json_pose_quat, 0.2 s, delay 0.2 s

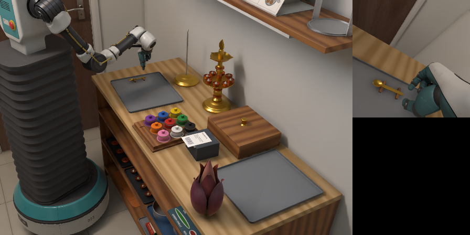R 516 -216 894, 0 0 -100, 53 85 0, 10, tips 15 29 125, 15 64 125, 6 44 74, -10 40 66, -21 39 59. Base. Camera -891 -1726 1924, 62 55 -56, 67 -74 2
{"arm": {"position": [0.516, -0.216, 0.894], "rotation": [0.000, 0.274, 0.962, -0.002], "gripper": 0.010, "thumb": [0.015, 0.029, 0.125], "index": [0.015, 0.064, 0.125], "middle": [0.006, 0.044, 0.074], "ring": [-0.010, 0.040, 0.066], "little": [-0.021, 0.039, 0.059]}, "base": [0.000, 0.000, 0.000]}

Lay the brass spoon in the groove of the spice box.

{"arm": {"position": [0.526, -0.192, 0.888], "rotation": [0.000, 0.201, 0.980, -0.002], "index": [0.015, 0.065, 0.125], "middle": [0.006, 0.043, 0.075], "little": [-0.021, 0.039, 0.060]}}
